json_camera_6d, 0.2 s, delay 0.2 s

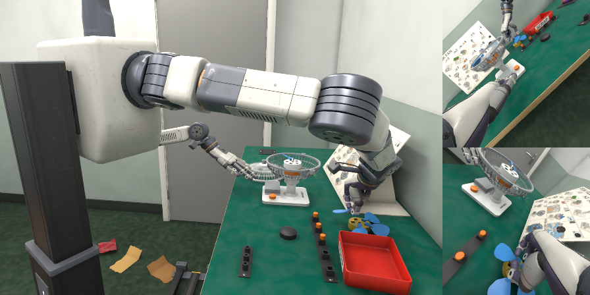R 383 189 879, 1 96 29, 10 -29 95, 1, tips 18 33 107, 19 56 108, 6 44 67, -10 40 59, -21 41 54. L 26 130 1136, 9 96 26, -94 0 34, 29, tips 56 -104 74, 26 -141 100, 4 -153 102, -18 -145 97, -40 -122 85. Base. Camera 1356, -1 -96 -29
{"right": {"position": [0.383, 0.189, 0.879], "rotation": [-0.995, -0.018, 0.103, 0.104, -0.285, 0.953], "gripper": 0.001, "thumb": [0.018, 0.033, 0.107], "index": [0.019, 0.056, 0.108], "middle": [0.006, 0.044, 0.067], "ring": [-0.010, 0.040, 0.059], "little": [-0.021, 0.041, 0.054]}, "left": {"position": [0.026, 0.130, 1.136], "rotation": [-0.332, 0.271, -0.904, -0.939, -0.003, 0.344], "gripper": 0.029, "thumb": [0.056, -0.104, 0.074], "index": [0.026, -0.141, 0.100], "middle": [0.004, -0.153, 0.102], "ring": [-0.018, -0.145, 0.097], "little": [-0.040, -0.122, 0.085]}, "base": [0.000, 0.000, 0.000]}

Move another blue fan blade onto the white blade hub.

{"right": {"position": [0.355, 0.094, 0.888], "rotation": [-0.992, -0.044, 0.117, 0.124, -0.285, 0.951], "gripper": 0.000, "thumb": [0.017, 0.038, 0.103], "index": [0.020, 0.048, 0.104], "middle": [0.006, 0.045, 0.063], "ring": [-0.010, 0.041, 0.057], "little": [-0.021, 0.042, 0.051]}, "left": {"position": [0.026, 0.130, 1.137], "rotation": [-0.332, 0.271, -0.904, -0.939, -0.003, 0.344], "gripper": 0.029, "thumb": [0.056, -0.104, 0.075], "index": [0.026, -0.144, 0.096], "middle": [0.004, -0.154, 0.102], "ring": [-0.018, -0.145, 0.097], "little": [-0.040, -0.123, 0.085]}, "base": [0.000, 0.000, 0.000]}
